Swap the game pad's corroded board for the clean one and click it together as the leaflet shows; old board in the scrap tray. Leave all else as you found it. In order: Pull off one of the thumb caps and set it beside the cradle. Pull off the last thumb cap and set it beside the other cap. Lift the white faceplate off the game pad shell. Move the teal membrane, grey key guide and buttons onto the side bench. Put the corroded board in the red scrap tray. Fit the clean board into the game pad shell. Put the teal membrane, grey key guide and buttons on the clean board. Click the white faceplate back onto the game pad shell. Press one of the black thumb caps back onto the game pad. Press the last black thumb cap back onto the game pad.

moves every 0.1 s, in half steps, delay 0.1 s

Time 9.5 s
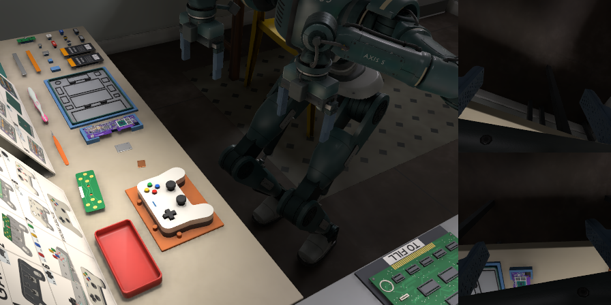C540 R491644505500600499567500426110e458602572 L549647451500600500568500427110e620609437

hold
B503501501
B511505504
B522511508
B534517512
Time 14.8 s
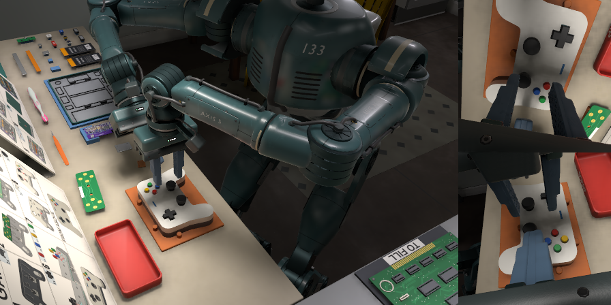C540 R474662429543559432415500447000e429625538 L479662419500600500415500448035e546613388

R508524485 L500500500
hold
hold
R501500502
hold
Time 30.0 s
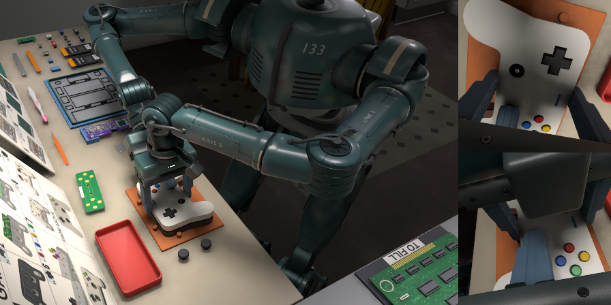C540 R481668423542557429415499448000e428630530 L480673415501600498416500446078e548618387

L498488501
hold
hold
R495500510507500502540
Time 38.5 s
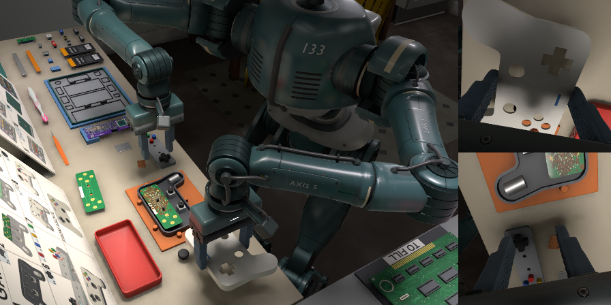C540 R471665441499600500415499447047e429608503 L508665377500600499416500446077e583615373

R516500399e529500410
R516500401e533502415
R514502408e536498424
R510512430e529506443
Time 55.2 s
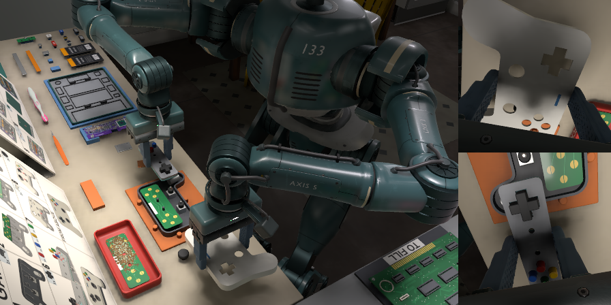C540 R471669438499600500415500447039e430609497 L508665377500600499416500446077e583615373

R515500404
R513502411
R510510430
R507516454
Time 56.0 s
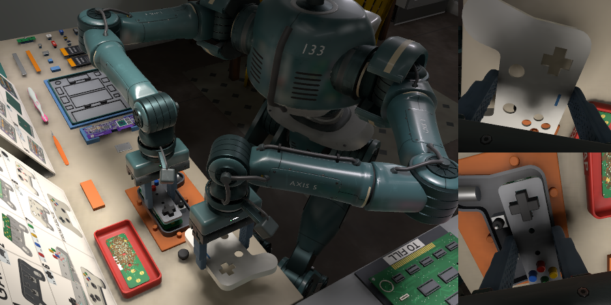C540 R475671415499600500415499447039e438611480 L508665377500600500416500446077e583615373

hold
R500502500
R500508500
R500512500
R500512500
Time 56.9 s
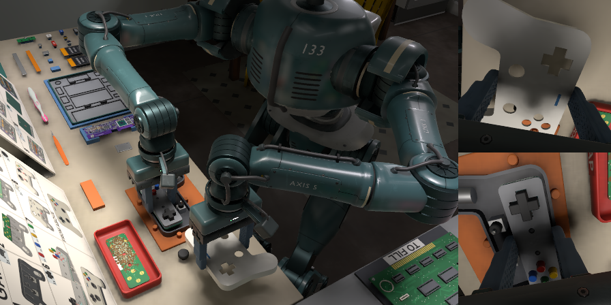C540 R475674415499600500415499447039e438613480 L508665377500600500416500446077e583615373

R500502500500500500510
R500502500500500500508
R500500500
hold
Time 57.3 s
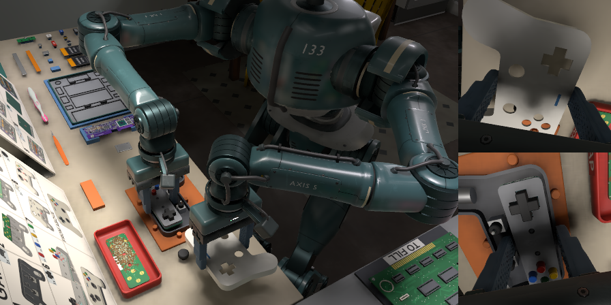C540 R475674415499600500415499447047e438613480 L508665377500600500416500446077e583615373

hold
hold
R500474500500500500513
R497448505
R489438526
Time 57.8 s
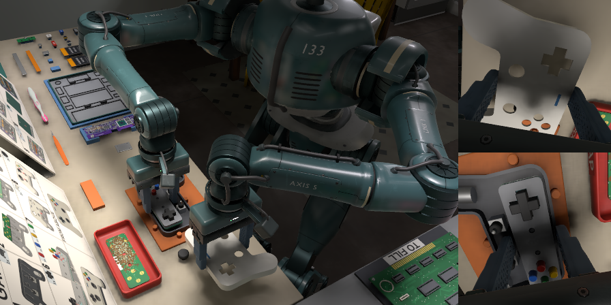C540 R475671415499600499415499447057e438611480 L508665377500600500416500446077e583615373

R476448553 L497500505
R466464575e466478575 L480500525
R461474587e464484590 L463500549501500502500
R459480594e467492598 L446502571502500501500
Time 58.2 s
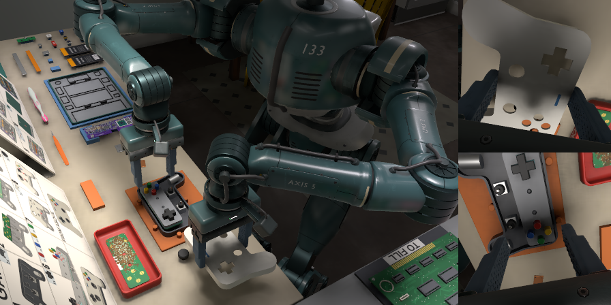C540 R470661427499600499415499447060e432606494 L506665380500600500416500446077e579615373

R459480594e474496600 L439504583
R461480593 L435504589502500501500
R461480593 L433504591503500503500
R460480589 L435502589
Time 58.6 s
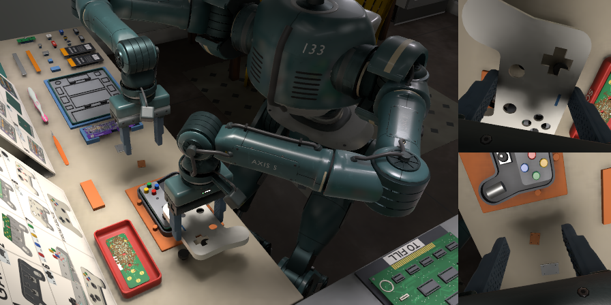C540 R462657446499600499415499447060e427606516 L493666397499600501416500446077e564616378

R461480587 L436504584502500501500
R469484572 L448510570502500501500
R478490553 L463516551
R487494527 L482524524
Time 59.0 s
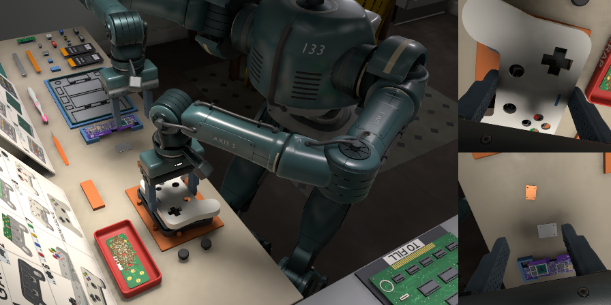C540 R454653464499600499415499447060e428608533 L480668414498600503416500446077e551618385

L494526508
L500518500e501500498
Le504498499
hold
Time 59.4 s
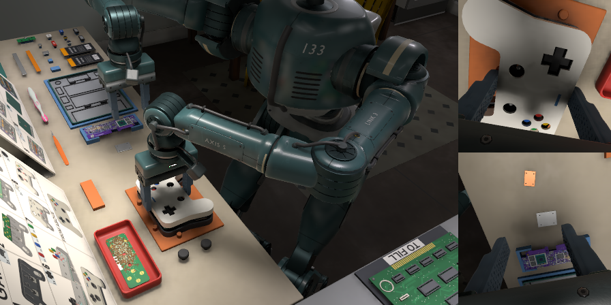C540 R454653465499600499415499447060e428608534 L479672415498600503416500446077e550619385

hold
R500502500499500498500 L500502500502500499500
L500504500504502501500
L499506498
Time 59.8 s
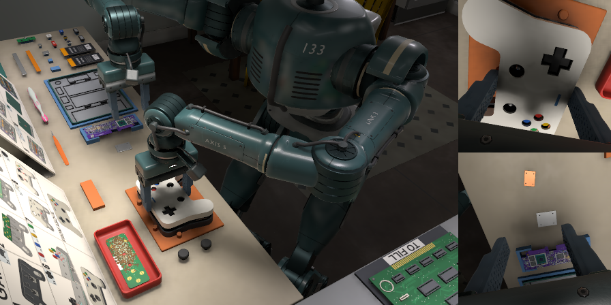C540 R453653465500600499415499447060e428608535 L479672415498600504416500446077e550619385

L500508500
L500510500
L500510500
hold
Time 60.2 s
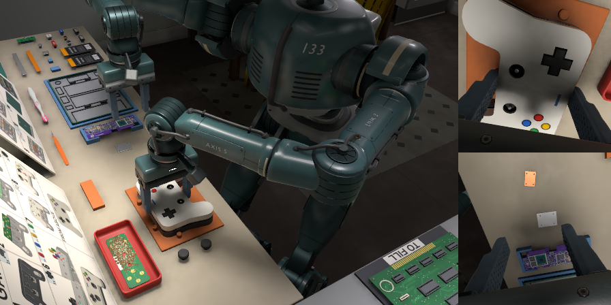C540 R453653465500600499415499447060e428608535 L479674415497600505415500447077e550621385

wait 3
L500508500
L500516500
R500500500 L500522500
L500528500
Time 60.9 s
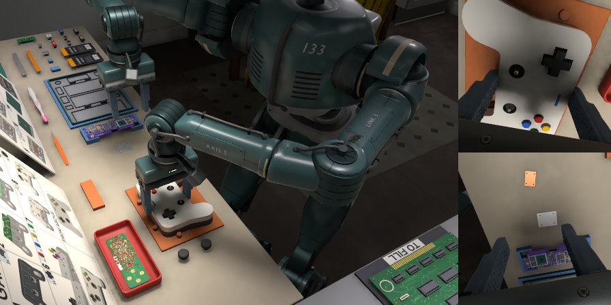C540 R454653465500600499415499447060e428608535 L479674415497600505415500447077e550621385

L500530500
L500526500
L500520500
L500512500
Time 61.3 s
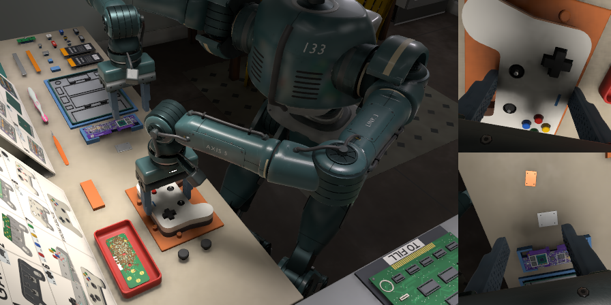C540 R454653465500600499415499447060e428608535 L479674415497600505415500447077e550621385

L500502500
L500496500
L498494501
hold
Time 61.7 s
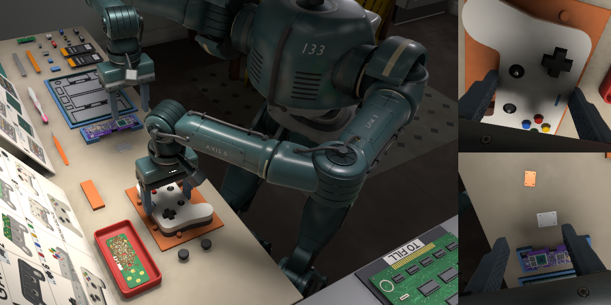C540 R453653465500600499415499447060e428608535 L479674415498600505415501447077e550621385

hold
hold
L500500500
L500504500
hold
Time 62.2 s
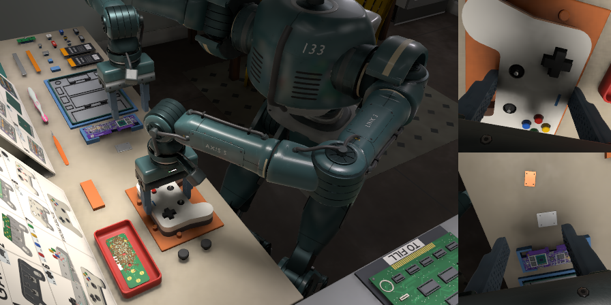C540 R453653465500600499415499447060e428608535 L479674415497600505415500447077e550621385

hold
hold
L500500500500500500510
L500500500500500500509
hold
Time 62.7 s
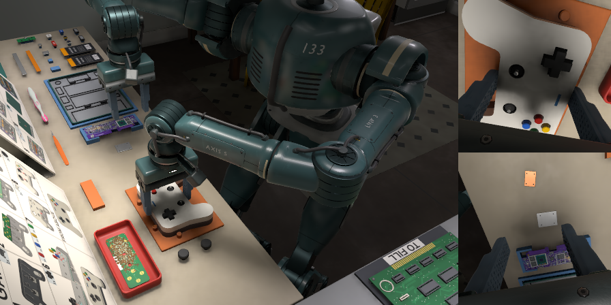C540 R453653465500600499415499447060e428608535 L479674415497600505415500447087e550621385

hold
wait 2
L500494500
L500480500
L498470501
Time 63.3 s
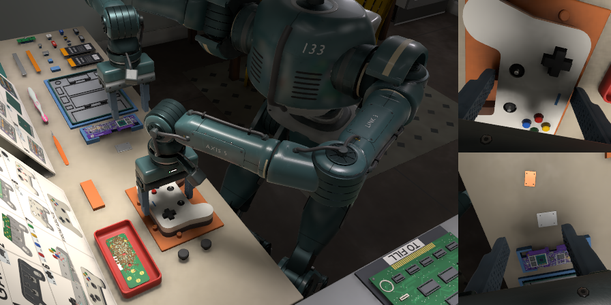C540 R453653465500600499415499447060e428608535 L479673415497600505415500447086e550620385

L498468501
L501478502
hold
hold
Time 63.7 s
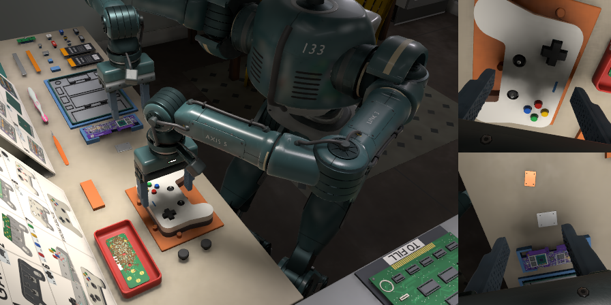C540 R453653465500600499415499447060e428608535 L479668415497600505415500447086e550618385

hold
Re500500500 L508488477499500498460e510486493
L517478453498500499460
L527482423496500499460
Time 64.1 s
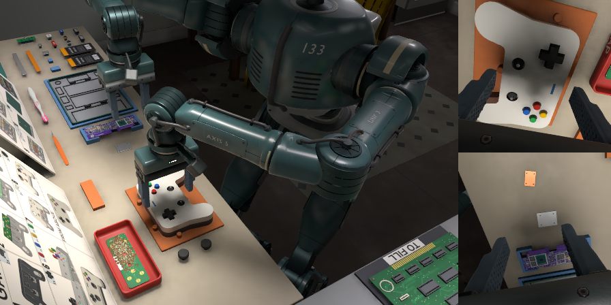C540 R453653465500600499415499447060e428608535 L481665410498600504415500447075e553616384

L534496406495500497460
L539502392494500495467
L536508397495500497500
L525528432496500499500
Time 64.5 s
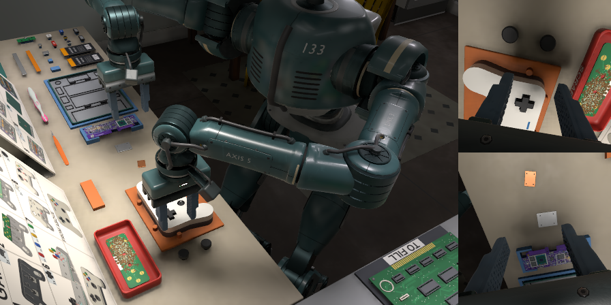C540 R454653465500600499415499447060e428608535 L489665390500600501415500447039e562616379

L511542467498500499500e514514492
L504534493e501508498
hold
hold
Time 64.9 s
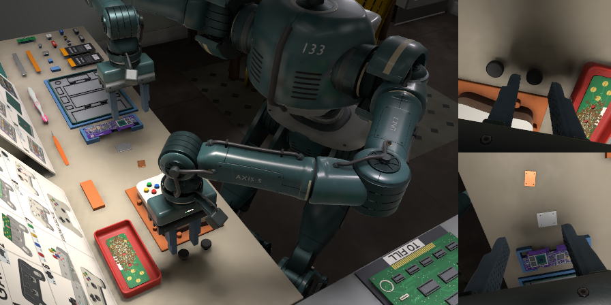C540 R453653465500600499415499447060e428608535 L490671386501600500415500447033e564618378

hold
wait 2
L500516500
L499530498
L499534498
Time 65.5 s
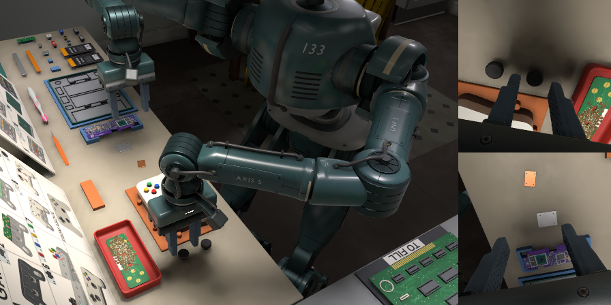C540 R453653465500600499415499447060e428608535 L490675385501600500415500447033e564620378

L500526500
L501514502
L500506500
hold
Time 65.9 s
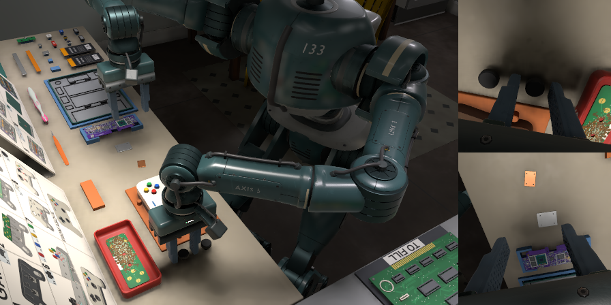C540 R453653465500600499415499447060e428608535 L490678386501600500415500447033e564621378

hold
L500500500500500500467
hold
hold
hold
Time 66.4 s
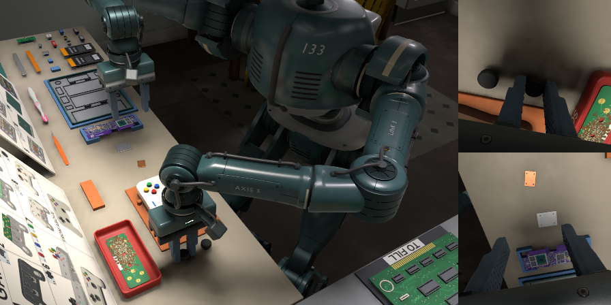C540 R453653465500600499415499447060e428608535 L490678386500600500415500447020e564621378

hold
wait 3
L500472500
L499444502
L495430518
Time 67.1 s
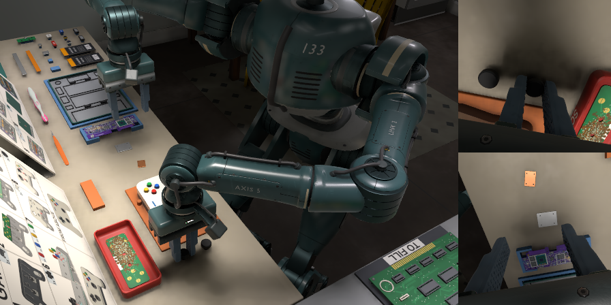C540 R453653465500600499415499447060e428608535 L490674386500600500415500447020e564619378

L491440540
L483462568e471478513
L477486589e460486520
Re500502500 L474500600e454494526
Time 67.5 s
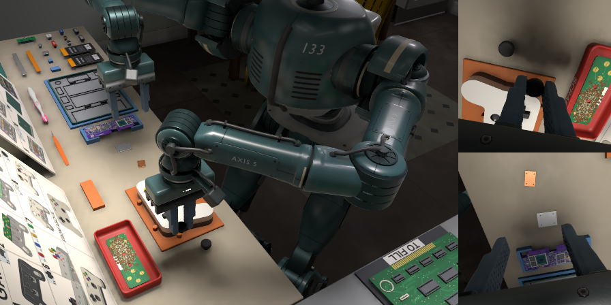C540 R453652465500600499415499447060e428608535 L487664398500600499415500447020e559614380

L476504599e454502526
L474498602e447494533
L476504595
L483514568
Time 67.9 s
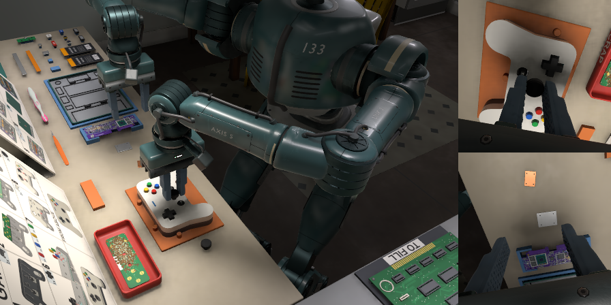C540 R454653465500600499415499447060e428608535 L481664419501600499415500447020e548614387

L491522538
L496518516
L497508505
hold
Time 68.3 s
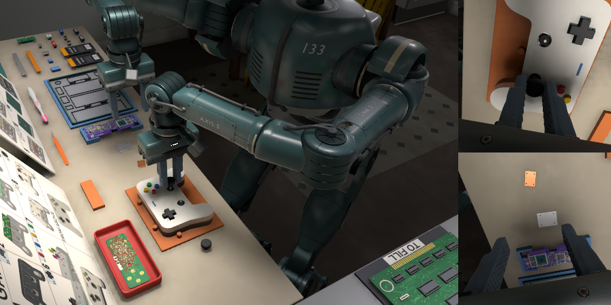C540 R453653465500600499415499447060e428608535 L480667424500600500415500447020e545615389

hold
L501502498
hold
hold
L500502500
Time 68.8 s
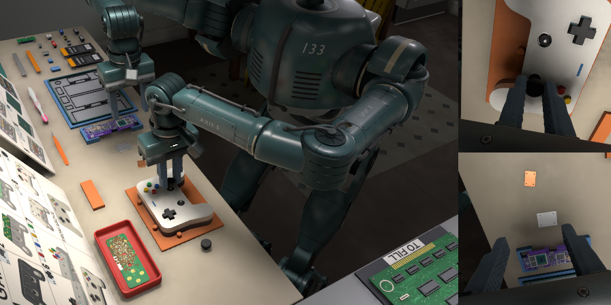C540 R454653465500600499415499447060e428608535 L480668424500600500415500447020e545616389

L500508500
L500512500
L500510500
hold
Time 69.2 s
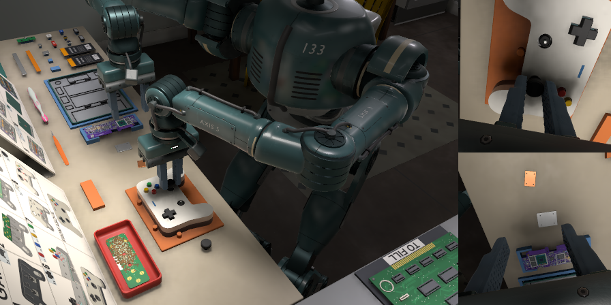C540 R453653465500600499415499447060e428608535 L480669424500600499415500447020e545617389

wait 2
L500510500
L500516500
L500516500
hold
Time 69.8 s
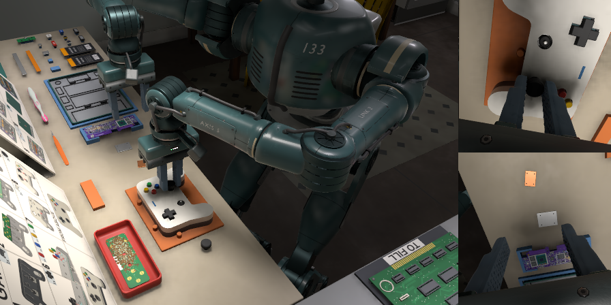C540 R454653465500600499415499447060e428608535 L480670424500600499415500447020e546617389

L500506500
L500498500
L500496500
hold
hold
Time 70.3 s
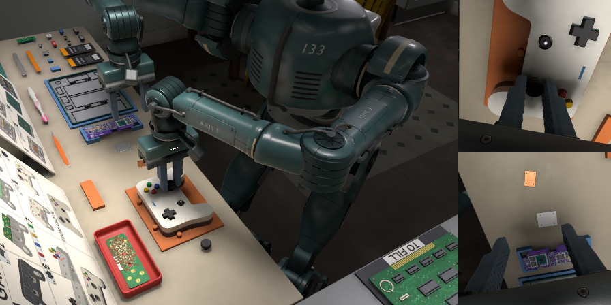C540 R453653465500600499415499447060e428608535 L480669424500600500415500447020e546617389

hold
L498500501
L498504501
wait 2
L500502500500500500514
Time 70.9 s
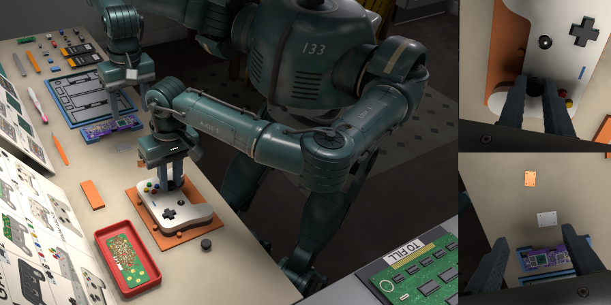C540 R454653465500600499415499447060e428608535 L480670424501600499415500447020e545617389

hold
hold
hold
hold
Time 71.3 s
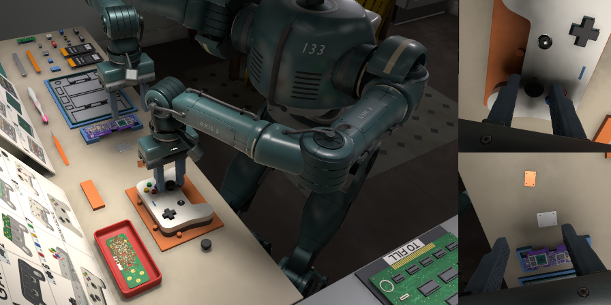C540 R453653465500600499415499447060e428608535 L480670424501600499415500447034e545617389

hold
L507480489
L517464474
L534468446
L550488422
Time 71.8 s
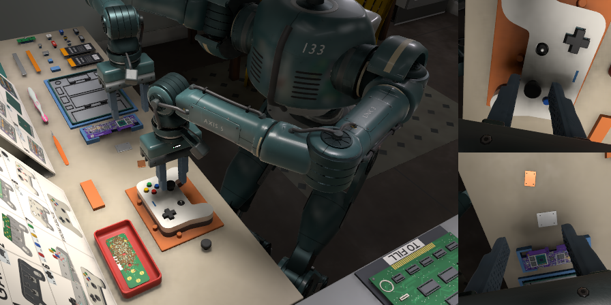C540 R453653465500600499415499447060e428608535 L484665418500600499415500447034e550615385

L558500407e578498455
Re500498500 L560504407e582498461
L558504409
L552508417
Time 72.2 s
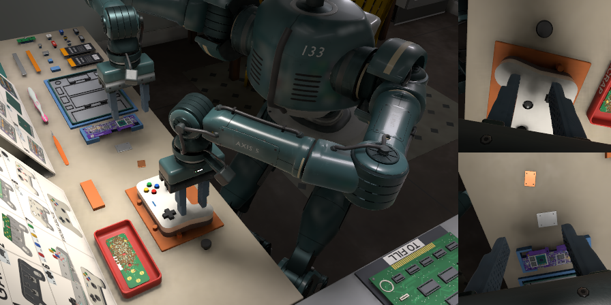C540 R453652465500600499415499447060e428608535 L496665400500600500415500447034e566615377

L536530445500500500500
L516540476
L505532494
hold
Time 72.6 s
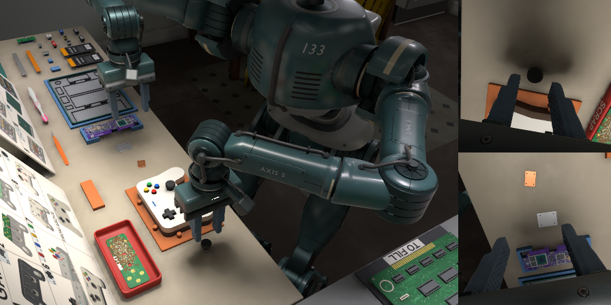C540 R453653465500600499415499447060e428608535 L501672392500600500415500447034e573619375

hold
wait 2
L498514501
L498530501
L500534500
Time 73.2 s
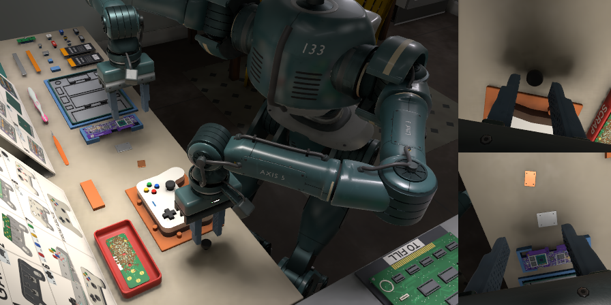C540 R454653465500600499415499447060e428608535 L501673392500600500415500447034e573620375

L500526500
hold
L500506500
hold
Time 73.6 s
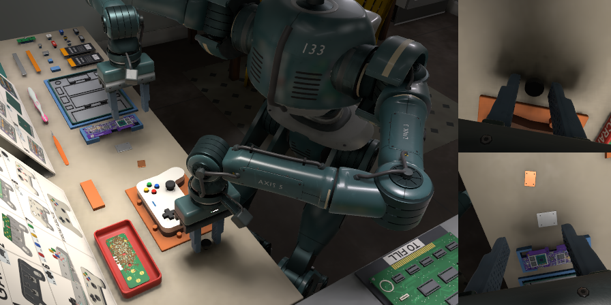C540 R453653465500600499415499447060e428608535 L501678392500600500415500447034e573622375

hold
L500500500500500500467
hold
hold
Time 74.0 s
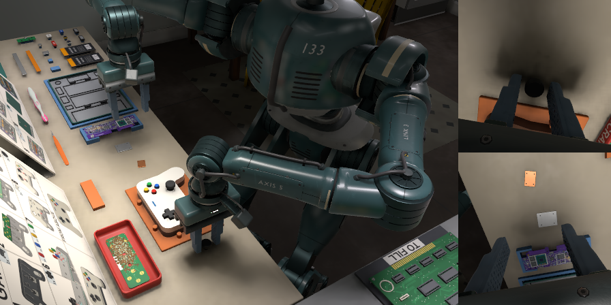C540 R453653465500600499415499447060e428608535 L501678392500600500415500447021e573622375

hold
hold
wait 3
L500474500
L499448502
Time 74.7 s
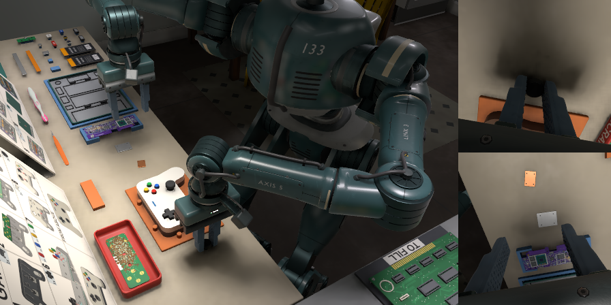C540 R453653465500600499415499447060e428608535 L501678392500600500415500447020e573621375

Re500500500 L491432513e489460503
L483436526
L467458550
L454482570
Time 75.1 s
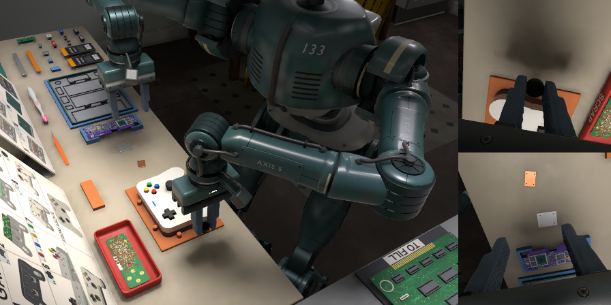C540 R454653465500600499415499447060e428608535 L498665396500600499415500447020e568615376

L449500580
L452502575500498500500
L466514554
L481524529
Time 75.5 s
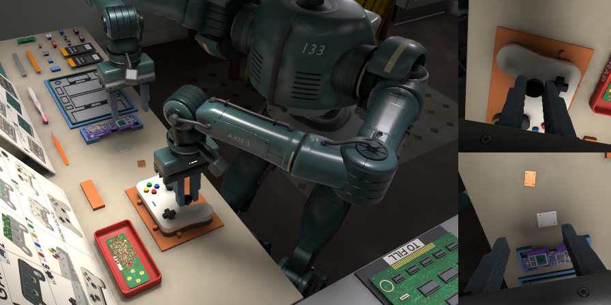C540 R453653465500600499415499447060e428608535 L487665412501600499416500446020e555615382

L493520511
L497508503
hold
hold
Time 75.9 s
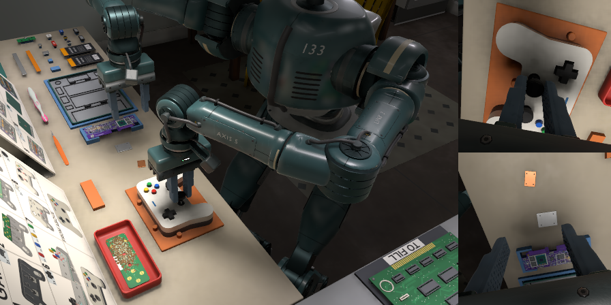C540 R453653465500600499415499447060e428608535 L486667414500600500416500446020e554617383

hold
L502504499
L502510499
L501514502
L501510502
hold
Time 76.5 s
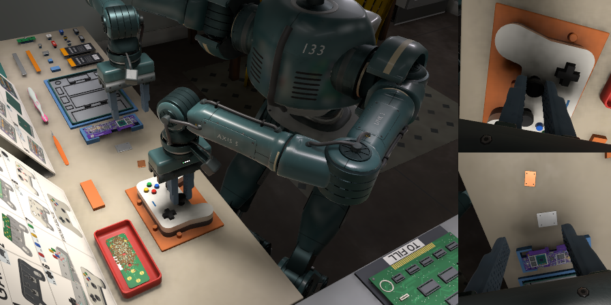C540 R453653465500600499415499447060e428608535 L487669414500600499416500446020e554618383

hold
L500508500
L500514500
L500516500
L500514500
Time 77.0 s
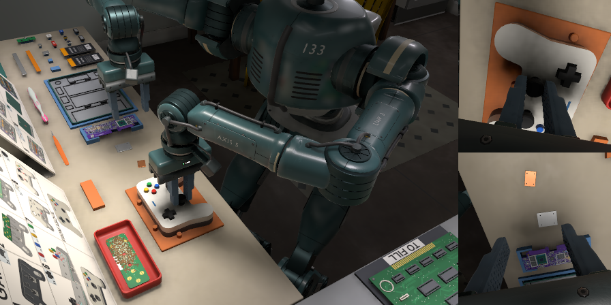C540 R454653465500600499415499447060e428608535 L487670414500600499416500446020e554618383

L500504500e499496498
L500496500e502492499
R500500500 L500494500e502490499
Le500496500
